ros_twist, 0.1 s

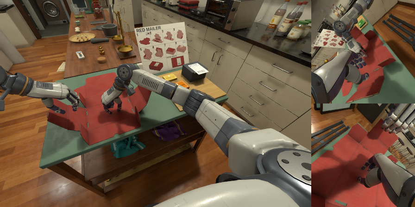R 590 -9 798, 1 1 -100, 0 100 1, 14, tips 15 27 125, 15 67 126, 7 43 74, -9 40 66, -21 39 60. L 557 148 917, 9 1 -100, -9 100 0, 24, tips 15 -27 124, 21 -67 125, 4 -66 125, -13 -67 121, -27 -70 109. Base. Camera 121 -33 1288, 63 -28 -72, -40 -91 0

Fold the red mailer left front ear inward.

right_twist: {linear: {x: 0.000, y: 0.000, z: 0.000}, angular: {x: 0.00, y: 0.00, z: 0.00}}
right_gripper: {position: 0.013}
right_thumb: {thumb_x: 0.000, thumb_y: 0.000, thumb_z: 0.000}
right_index: {index_x: 0.000, index_y: 0.000, index_z: 0.000}
right_middle: {middle_x: 0.000, middle_y: 0.000, middle_z: 0.000}
right_ring: {ring_x: 0.000, ring_y: 0.000, ring_z: 0.000}
right_little: {little_x: 0.000, little_y: 0.000, little_z: 0.000}
left_twist: {linear: {x: -0.120, y: -0.043, z: -0.120}, angular: {x: -0.01, y: 0.27, z: 0.00}}
left_gripper: {position: 0.025}
left_thumb: {thumb_x: 0.000, thumb_y: 0.000, thumb_z: 0.000}
left_index: {index_x: 0.000, index_y: 0.000, index_z: 0.000}
left_middle: {middle_x: 0.000, middle_y: 0.000, middle_z: 0.000}
left_ring: {ring_x: 0.000, ring_y: 0.000, ring_z: 0.000}
left_little: {little_x: 0.000, little_y: 0.000, little_z: 0.000}
cmd_vel: {linear: {x: 0.000, y: 0.000}, angular: {z: 0.00}}
